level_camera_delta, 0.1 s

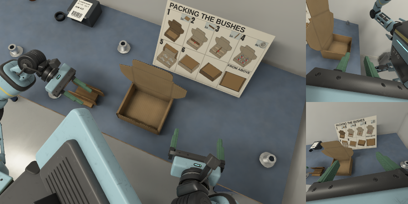R 122 651 129, 20 51 84, 97 1 -24, 110. L -252 804 317, 80 40 -46, -48 -3 -87, 44. Base. Camera 990, 0 94 34, 100 0 0

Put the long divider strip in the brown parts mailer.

R500500500 L475518535509497516486 B500500500
